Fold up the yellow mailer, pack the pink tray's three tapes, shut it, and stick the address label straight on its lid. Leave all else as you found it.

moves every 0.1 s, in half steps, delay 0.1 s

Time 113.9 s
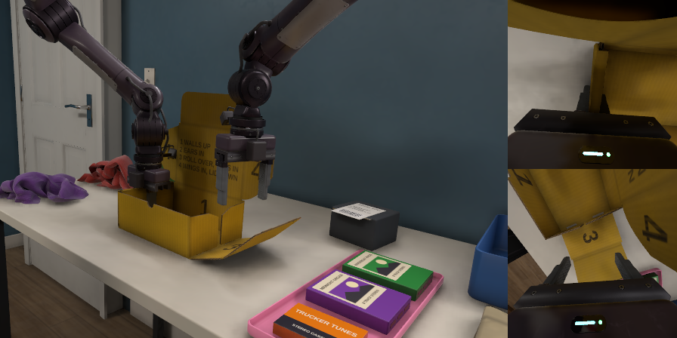C511 R502551433500600501588500547085e542448380 L440579484500600501579500438009e381462488

R560500455500566500500
R558500455498566501500
R558500455498566501500
R558502455500566500500
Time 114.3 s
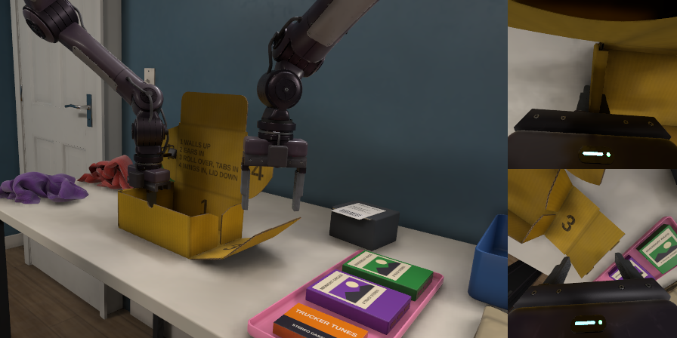C511 R513551425500600500600500505085e545447369 L440579484500600501579500438009e381462488

R558504455500566500500
R555514457500566500500
R548530463500564500500e498498465
R530558479500550500500
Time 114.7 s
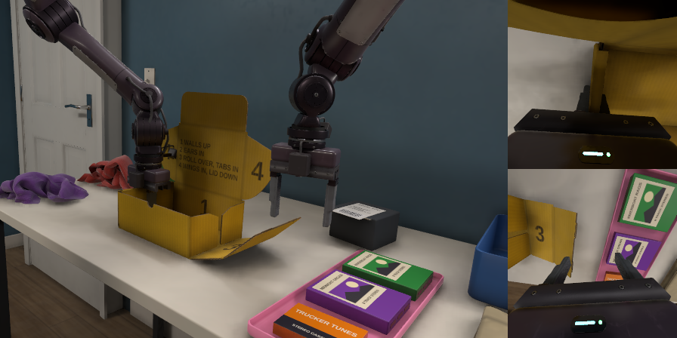C511 R526553415500600501590501455085e546446355 L440579484500600501579501438009e381462488

R512576492500532500500
R502554499
R498518501499504498500
hold
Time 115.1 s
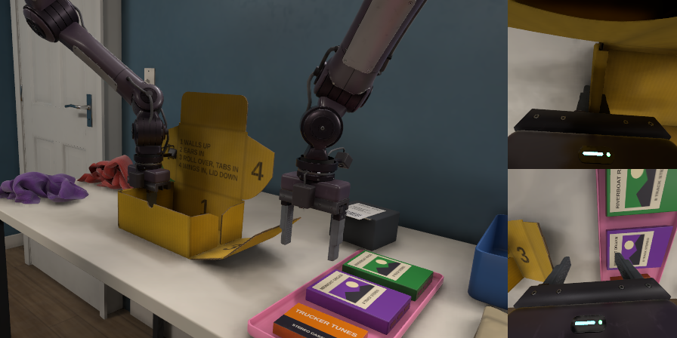C511 R529565413500600500578500438085e544451355 L440579484500600501579501438009e382462488

hold
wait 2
R499500503
R498500505
hold
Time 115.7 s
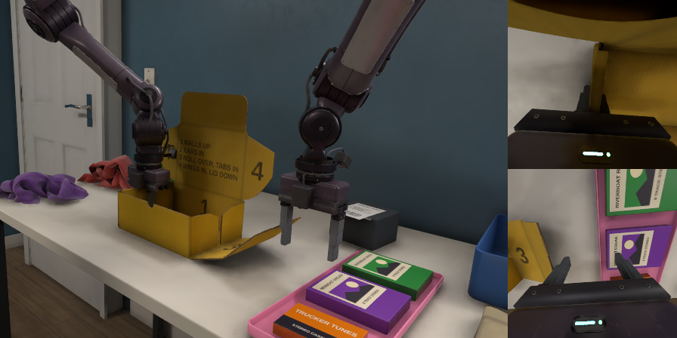C511 R529565413500600500578500438085e544451355 L440579484500600501579501438009e382462488

hold
hold
R482478513
R467458528
R461450535
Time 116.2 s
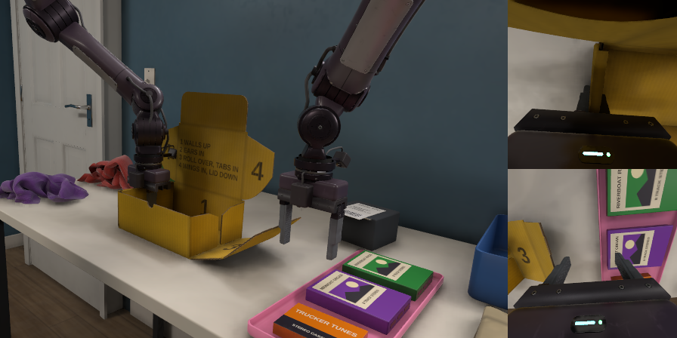C511 R528563414500600500578500438085e544451355 L440579484500600501579501438009e382462488

R460450536
R454456538
R449464541e499500543
R447468542
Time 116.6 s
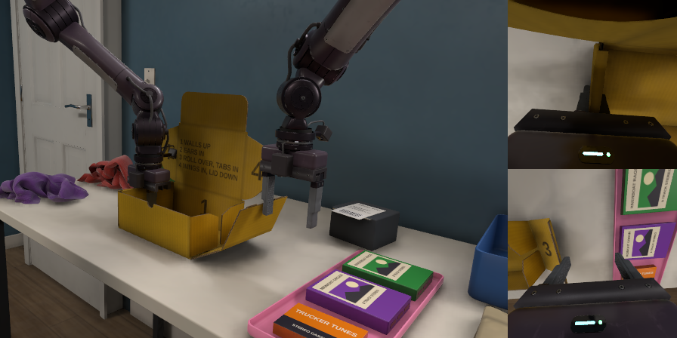C511 R517552422500600501578500438085e545450363 L440579484500600501579501438009e382462488

R449468541
R450476538
R450484538
R452490537
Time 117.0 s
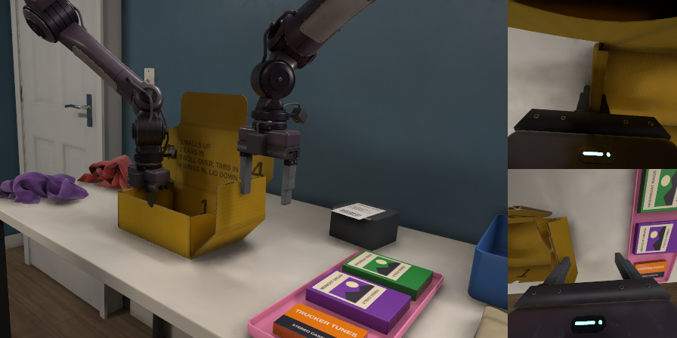C511 R508546430500600500578500438085e543451370 L440579484500600501579501438009e382462488

R451492540
R439502548
R431514554e460518571
R434528551e455518567
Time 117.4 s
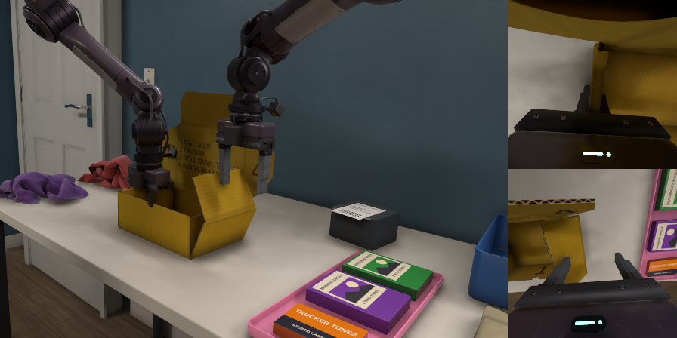C511 R494545440500600500578500438085e535456386 L440579484500600501579501438009e382462488

R445536543
R462540528
R479544515
R485546510
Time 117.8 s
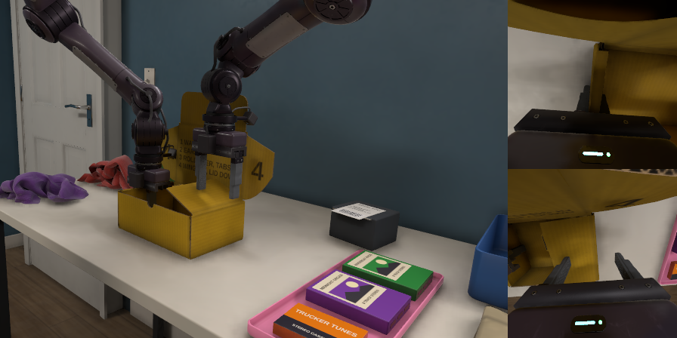C511 R484552448501600500578500437084e528459394 L440579484501600501579500438009e382462488

R489548510501498502486
R492550506
R496552502500500500473
R502550499
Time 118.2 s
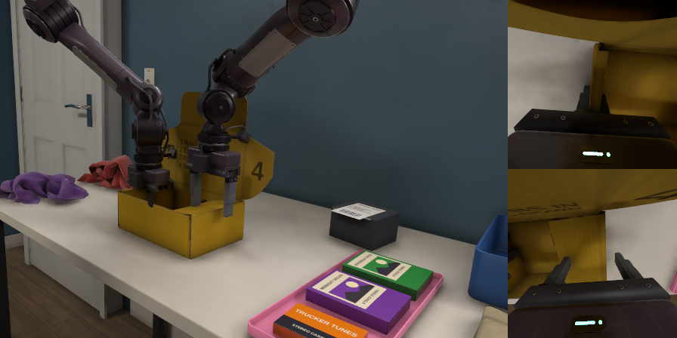C511 R482562450500600500579501438082e523463396 L440579484500600501579500438009e382462488

R506546495500500500478
R508542494
R503538496500500500490e488508504
R504536498e487506506
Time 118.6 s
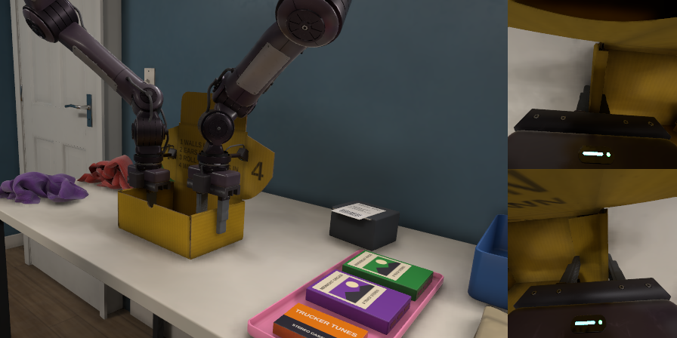C511 R483573449500600500579500438040e520467396 L440579484500600501578500438009e382462488

R498532501501500502463
R503520496
R503514496
R506512495
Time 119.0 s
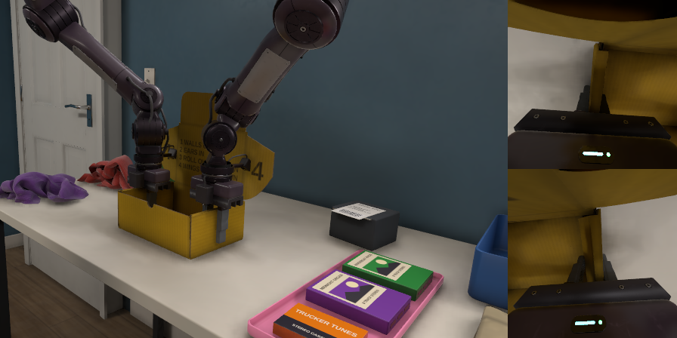C511 R485576448499600501579502438026e520467394 L440579484500600501578501438009e382462488

R509510491
hold
hold
R496510502500500500500
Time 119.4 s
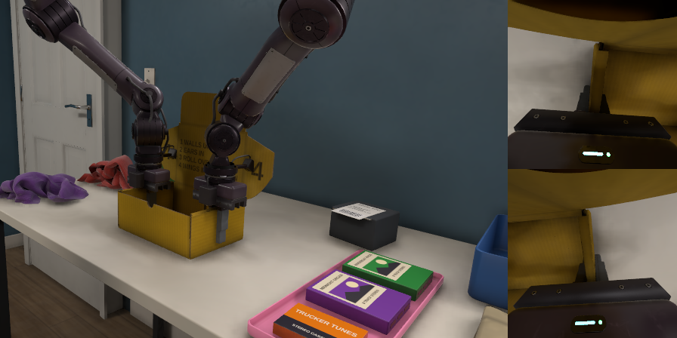C511 R486576447500600500578500438009e521467394 L440579484500600501578501438009e382462488

hold
hold
R496516502501500502507
R496522502
R496528502
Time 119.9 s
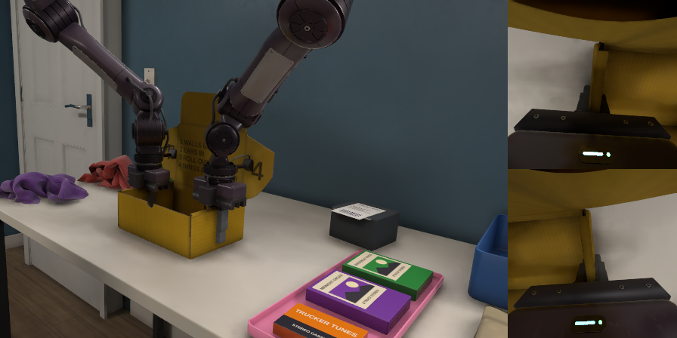C511 R486576447500600500578500438009e521467394 L440579484500600501578501438009e382462488

R496534502
R496532502500500500507
R496528500
R496524500
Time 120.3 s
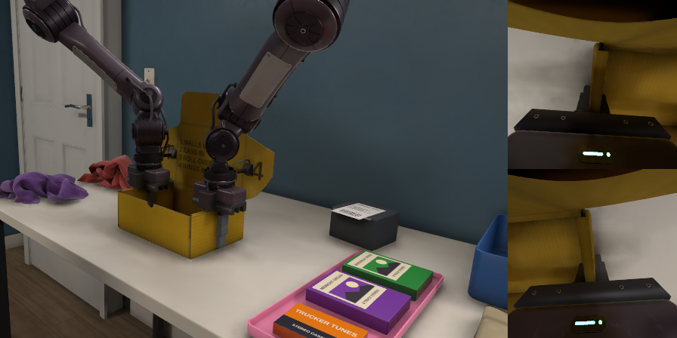C511 R486579447501600500579500438010e519468394 L440579484500600501578501438009e382462488

hold
hold
R496508500501500502490 L497506495498500501490
R496494500501500502521 L496494493498500501521
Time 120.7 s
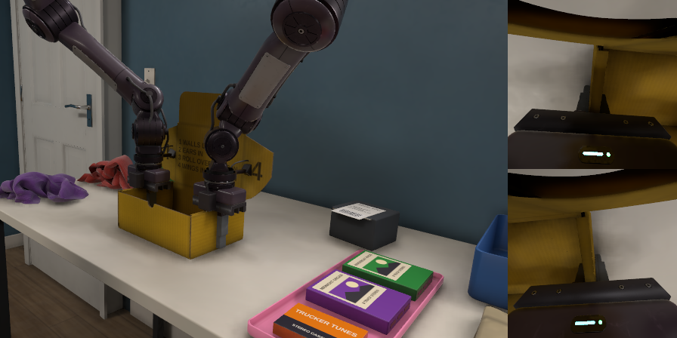C511 R486579447501600500579500438009e520468394 L440579484500600501579501438009e382462488

R496492500 L496490493
hold
hold
R499496494
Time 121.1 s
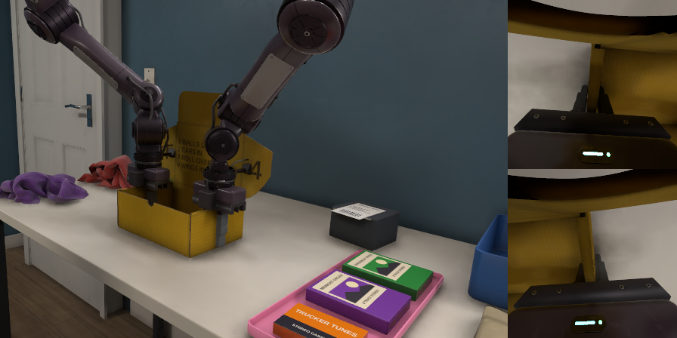C511 R486579448500600500579500438009e520468393 L439579484500600500579500438025e380461489

hold
hold
hold
R499496498 L500496500
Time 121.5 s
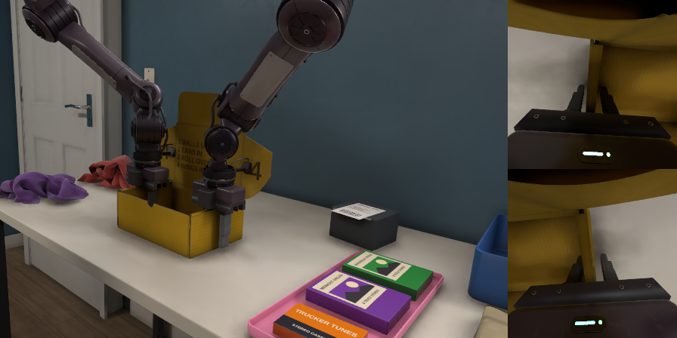C511 R486578447500600501579500438031e520468393 L439578484500600500579500438030e380461488

R499480498 L499480498
R501458497e517482503 L499458498
R501430497e528472502 L500432496
R502412495498500501540e532468497 L501412497500502500500e481460521
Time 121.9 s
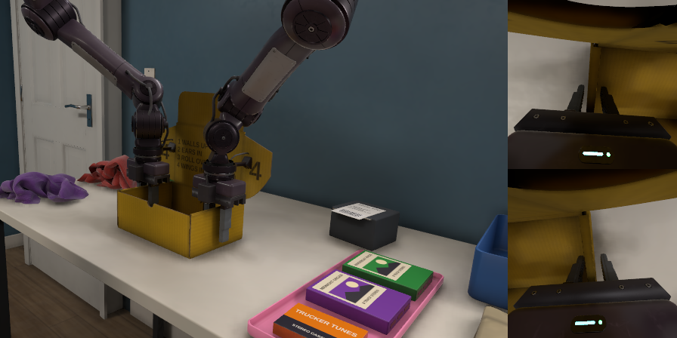C511 R486573447500600501579500438031e523466393 L439574484500600500579500438030e379459490

R514410484498500501540e538466486 L499404498500512500500e484456521
R527418469500498500540e544466471 L499406498500522500500e485458519
R544444449500484500540e548466454 L495412498498540501500
R556472434500468500540e548468440 L485420501499554503500
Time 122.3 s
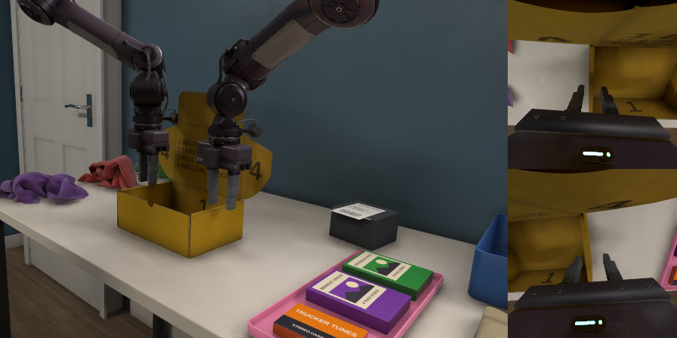C511 R489555444500600501579500439047e532459389 L439554484501600501573500432030e373450494

R563492429500454500540e546466435 L463436507501560502500
R563500429500444500538 L442454513500562500500
R562500431500438500500 L428474520500562500500
R563500433499438498500 L419492522500562500500
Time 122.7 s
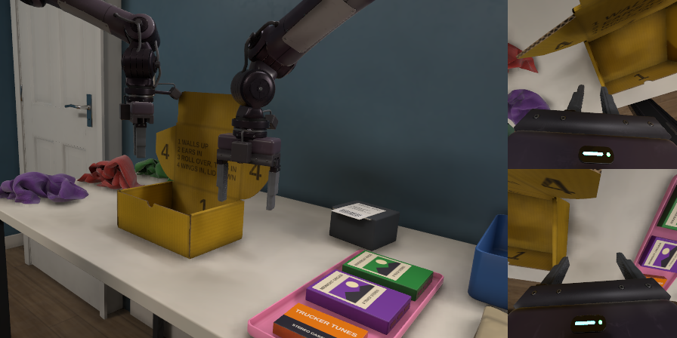C511 R502551430500600501594501467098e542451374 L432539486500600500537500407030e364440495

R567500438499438498500 L418498523500562500500
R571500440500438500500 L426500521500558500500
R575500445500438500500 L456500511500536500500
R576500446500438500500e511462450 L486500503
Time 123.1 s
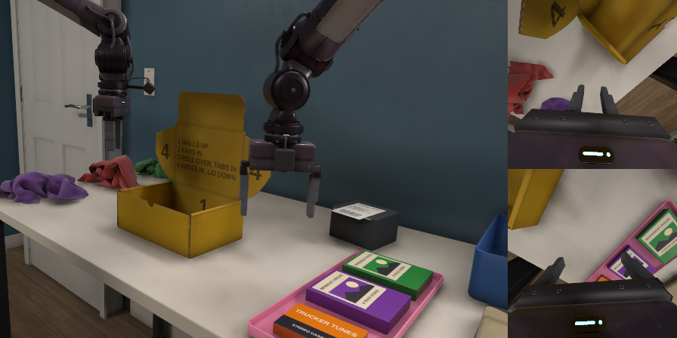C511 R519551415500600501598500520109e548442356 L413538492500600500489500401030e348432489

R579502447500438500500e507464456
R580502449500438500500
R576506451500438500500
R572514451500442500500
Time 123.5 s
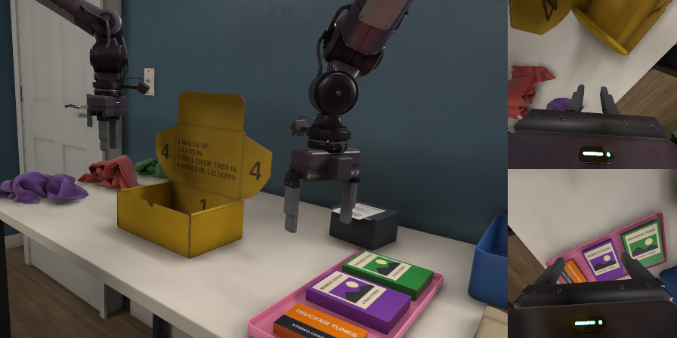C511 R536551404500600500579500562109e549435345 L413538492500600500487500401030e348432489

R558540460499464498500
R542560472501486497500
R520544486
R504514496
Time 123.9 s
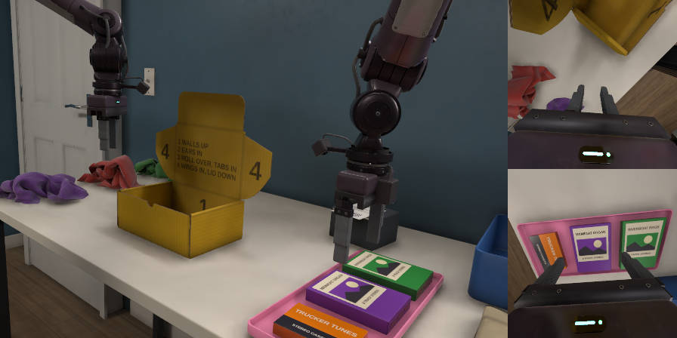C511 R548561396500600500563500578109e548437345 L413538492500600500487500401030e348432489

R497500499500500500500
R496498497
hold
hold
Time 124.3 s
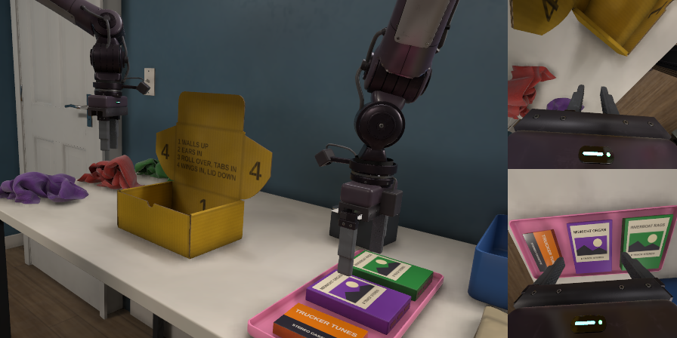C511 R548561396500600500562500578109e548437345 L413538492500600500487500401030e348432489

hold
L497500499
R499498498 L496500497
R498498496
hold
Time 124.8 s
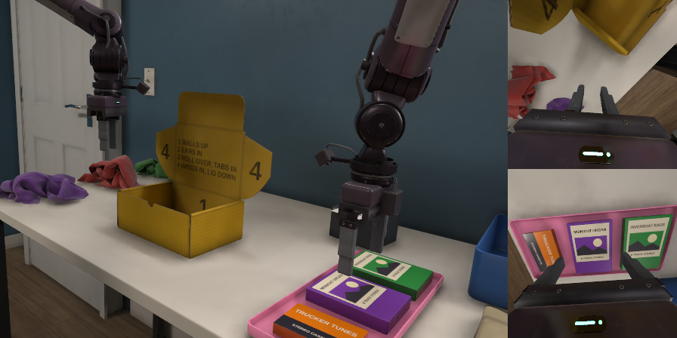C511 R548561396500600500563500578109e548437345 L413538492500600500487500401030e347432489

hold
hold
R499518498
R501536497
R500544496
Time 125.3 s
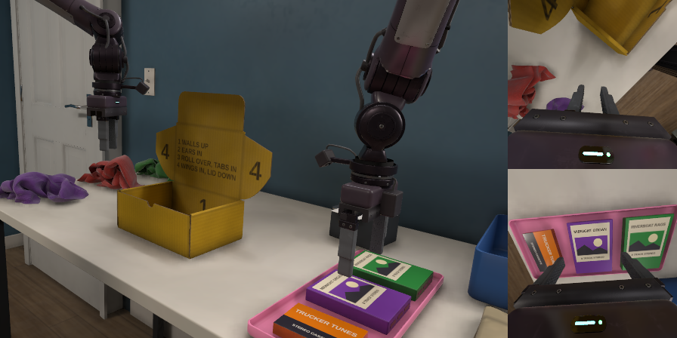C511 R548563396500600500563500578109e548438345 L412538492500600500487500401030e347432489

R498542496e497520526
R498538496e497520530 L497498499
R499532498
R499530498
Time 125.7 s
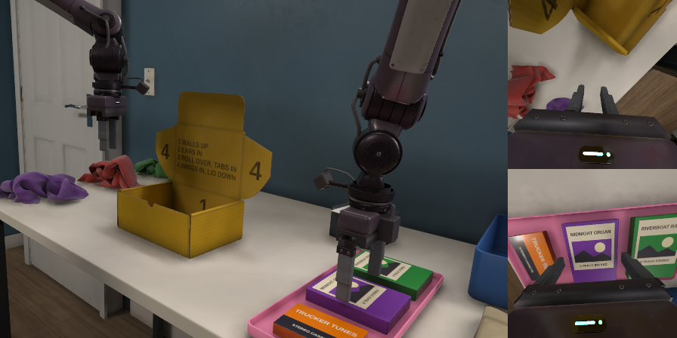C511 R548573396500600500563500578109e547443351 L412538492500600500487500401030e347432489

R499530498
R500518500 L499500498
hold
hold
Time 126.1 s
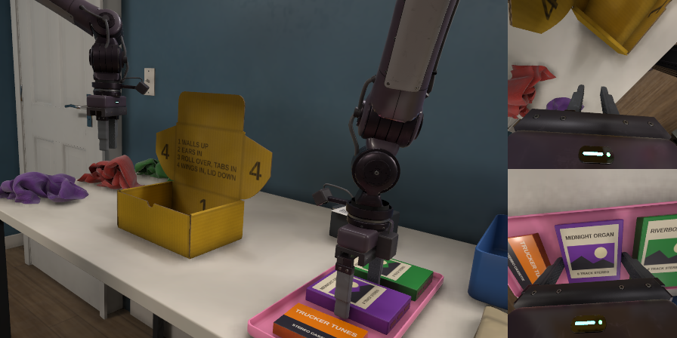C511 R548578396500600500562500578109e546446353 L412538492500600500487500401030e347432489

R498498496500500500487
hold
R499498498
hold
hold
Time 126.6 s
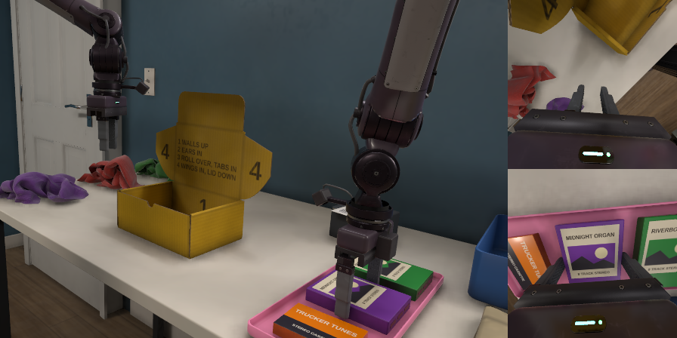C511 R548578395500600500562500578101e546446353 L412538492500600500487500401030e347432489

hold
R497498499500500500494
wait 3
R499454498
R497410499
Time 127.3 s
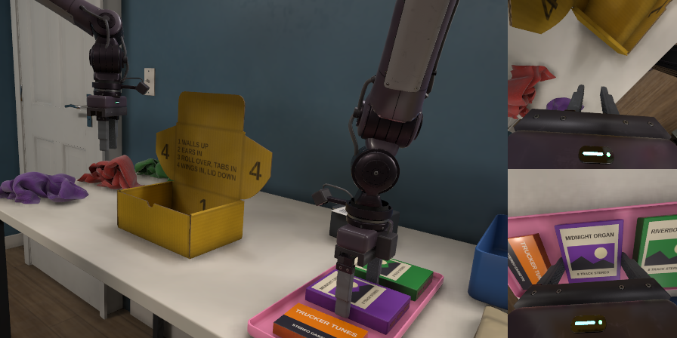C511 R548577395499600500562501578100e547444351 L412538492500600500487500401030e347432489

R489394505
R475402512500504500500
R457416526500522500500
R437436540500540500500e504488513
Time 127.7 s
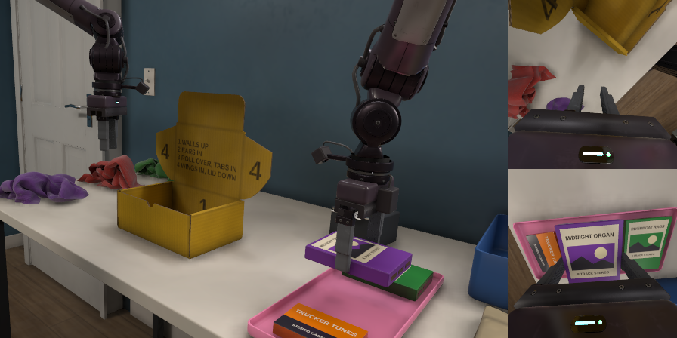C511 R544556398500600500565500576100e548434343 L412538492500600500487500401030e347432489

R424460549500552500500e505504538
R415482553500558500500
R412494557500562500500
R412498557500562500500
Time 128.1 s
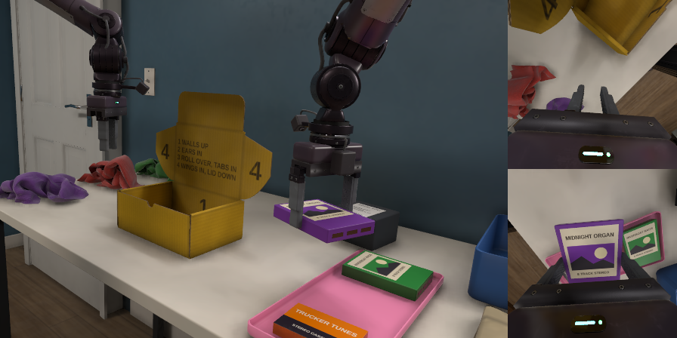C511 R528549409500600500590499544100e549438352 L412538492500600500487500401030e347432489

R414498556501562502500
R416498560501562502500e484536580
R419498562500562500500e476538586
R420498564500562500500e469540585
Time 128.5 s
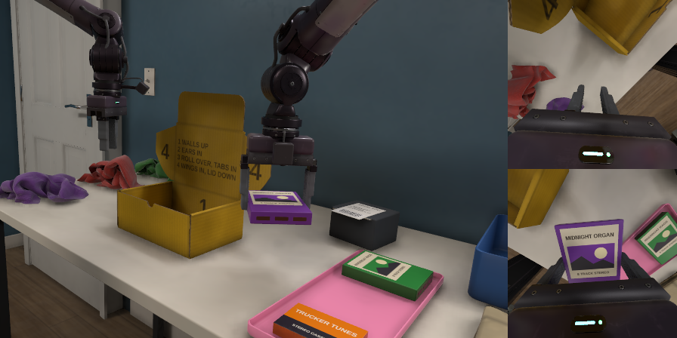C511 R511549420500600500600500505100e547444364 L412538492500600500487500401030e347432489

R421500566501562502500e461540580
R422498568501562502500e454538579
R424498567500558500500e448534579
R426498566500548500500e443530578
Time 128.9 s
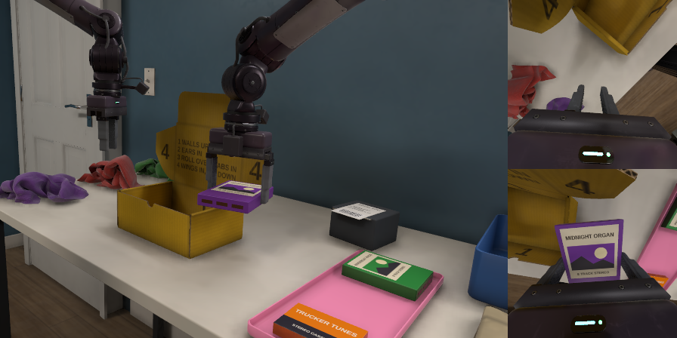C511 R492549437500600500589500454100e536455386 L412538492500600500487500401030e347432489

R426498566500528500500e438522578
R427498568502510499500e435512577
R425496569e429506573
R430496562e429502564
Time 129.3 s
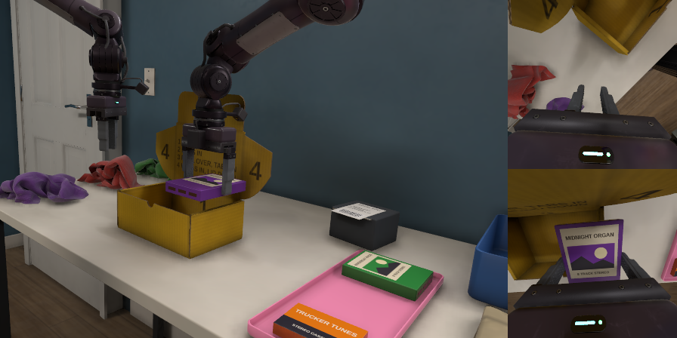C511 R475549453500600500579500439100e521458403 L412538492500600500487500401030e347432489

R457498535
R487498509
R503498496501500502500
hold
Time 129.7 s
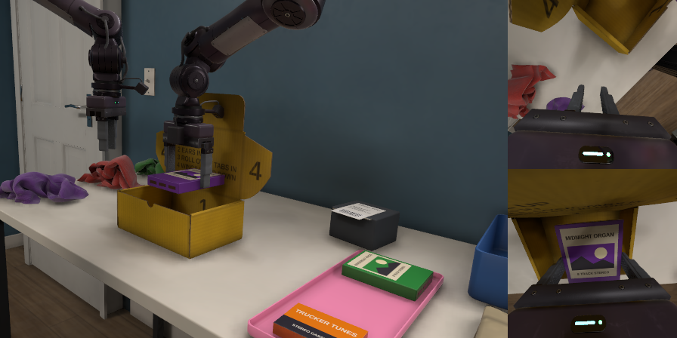C511 R467549460500600500579500439100e516458407 L412538492500600500487500401030e348432489

R501502497
R502524504
R502550508
R503560505500502500500
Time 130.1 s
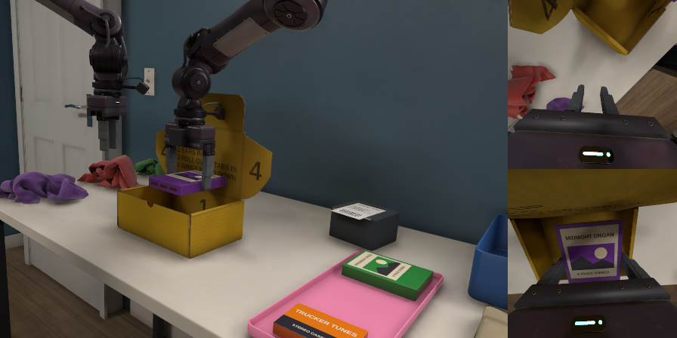C511 R468552461500600500579500439100e513460408 L412538492500600500487500401030e347432489

R503560501
R502558499
R503558496
R501558497
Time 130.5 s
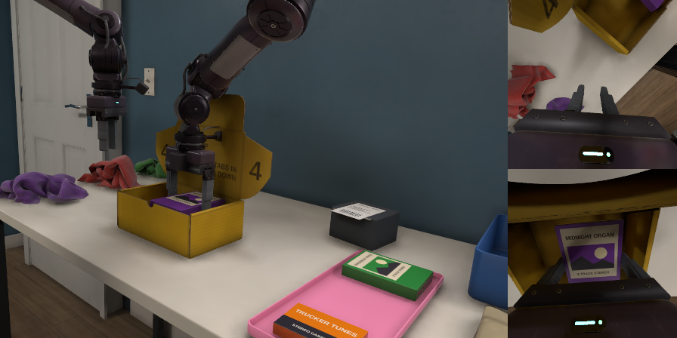C511 R468566462500600499579500438100e508465407 L412538492500600500487500401030e347432489

R502554499
R502544499e471510510
R501530497502500499510
R499514498
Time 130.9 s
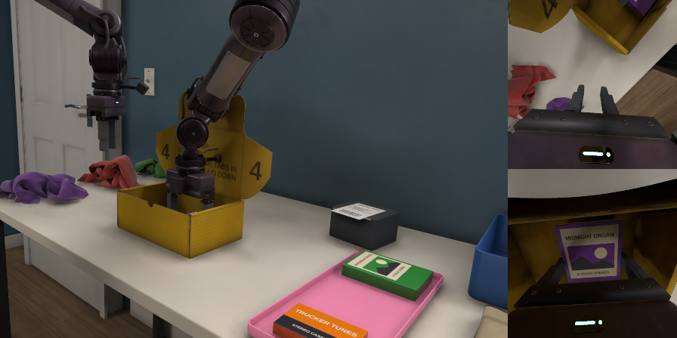C511 R468577462500600500579500438100e503468408 L412538492500600500487500401030e347432489

hold
R501500497500500500500
hold
hold
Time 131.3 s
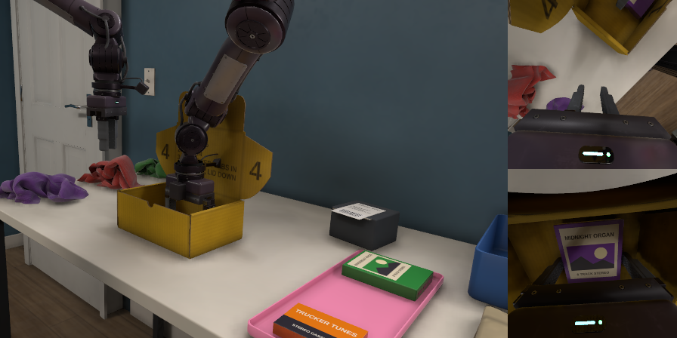C511 R468579462500600500579500438110e502468408 L412538492500600500487500401030e347432489

hold
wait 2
R502498495
hold
R502498495
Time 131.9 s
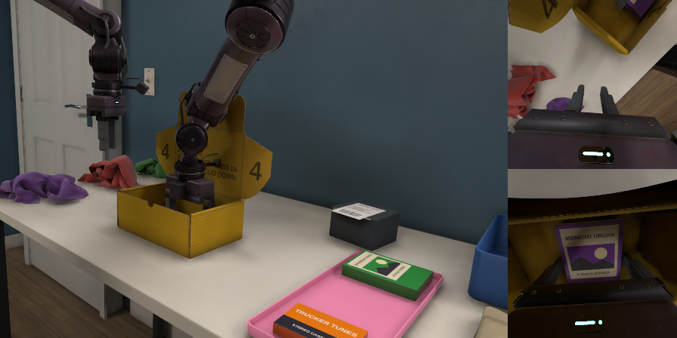C511 R468579462500600500579500438110e502468408 L412538492500600500487500401030e347432489

hold
hold
R501454497
R501412497
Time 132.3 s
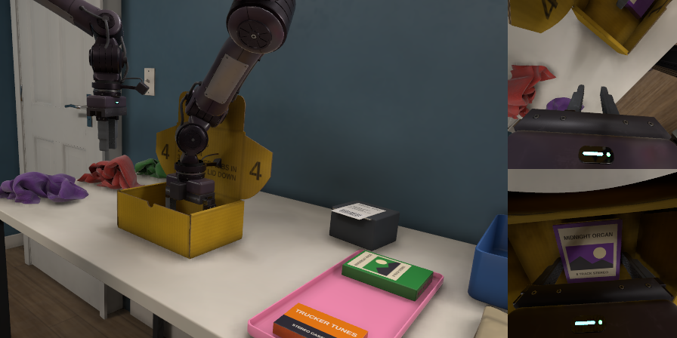C511 R469578461500600500579500438110e505467408 L412538492500600500487500401030e347432489

R505396493e549464500
R511402486e548464498
R530420467
R549442446498498501500
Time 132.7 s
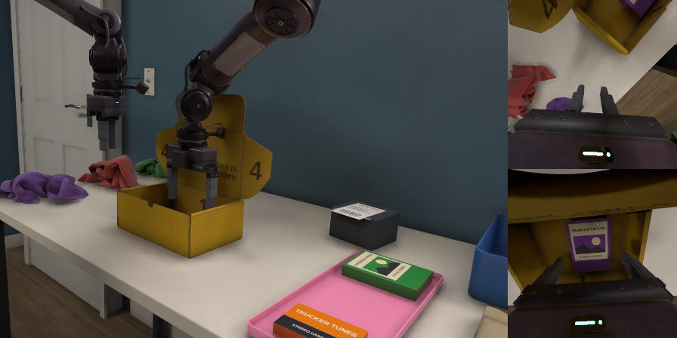C511 R470559461500600501579500438110e514461407 L412538492500600500487500401030e347432489

R565468432498484501500
R571488427500470500500
R574498423500460500500e564474435
R572500424500454500500e557468436
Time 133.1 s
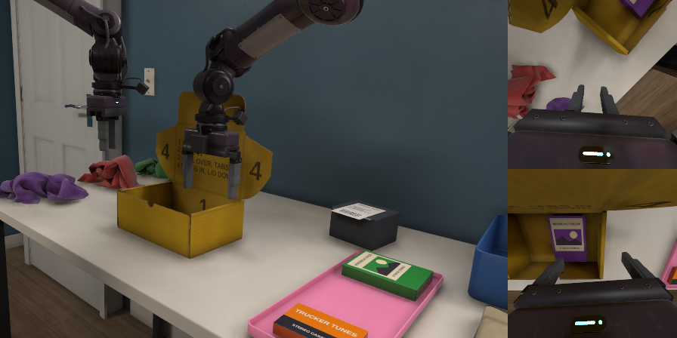C511 R485551446500600501587500451110e533456391 L412538492500600500487500401030e347432489

R570500425500452500500e550468435
R573498426500452500500
R574498429500452500500
R578500432500452500500
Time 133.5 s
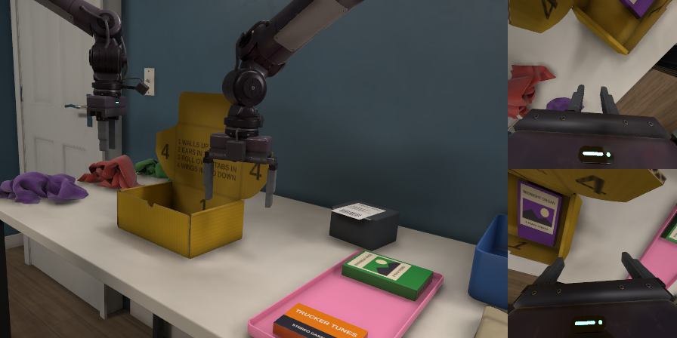C511 R499551432500600500598500481110e541450379 L412538492500600500487500401030e347432489

R586500444500452500500
R591500459500452500500e521460452
R596500477499452498500
R600500490499450498500
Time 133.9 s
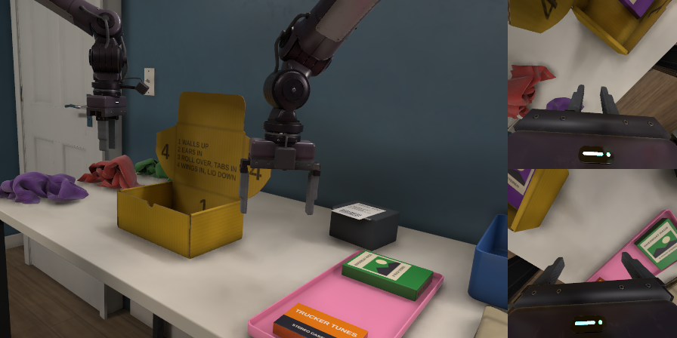C511 R517551420499600501599500517110e548442364 L412538492500600500487500401030e347432489

R602498498500452500500
R600498499500452500500
R599500498500452500500
R602500498500452500500
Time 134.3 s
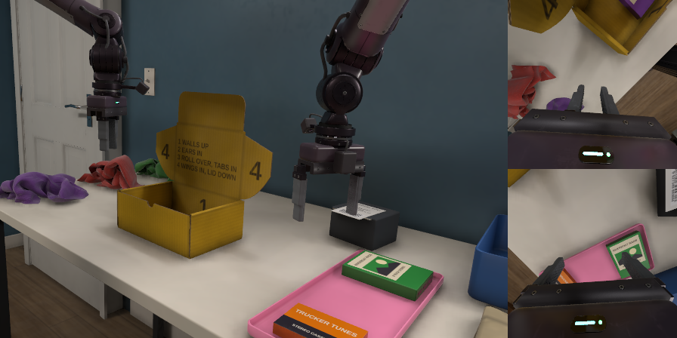C511 R539551419499600500586500552110e549437360 L412538492500600500487500401030e347432489

R600502499500458500500
R594512500501466497500e499496534
R576540500501480497500
R551560499
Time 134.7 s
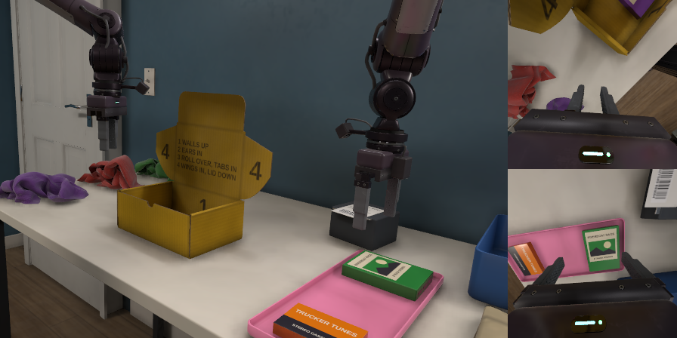C511 R564554420500600500564500577110e549436366 L412538492500600500487500401030e347432489

R523544497
R505514497
hold
hold
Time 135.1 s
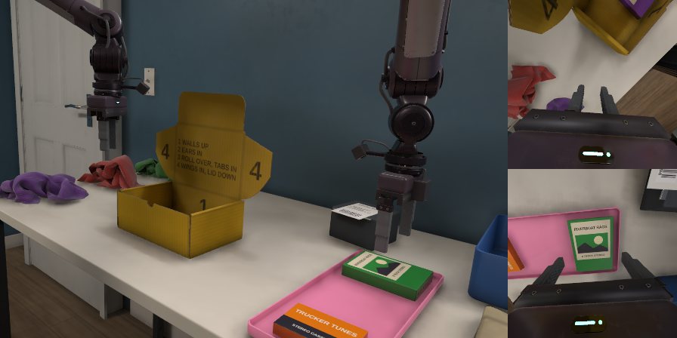C511 R569561420500600500563500578110e548440369 L413538492500600500487500401030e347432489

hold
hold
R498500501
hold
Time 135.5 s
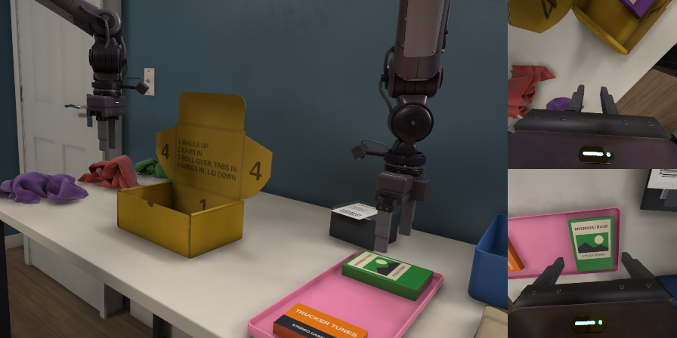C511 R569561420500600500563500577110e548440369 L412538492500600500487500401030e347432489

hold
hold
R497516499
R496536502500498500500
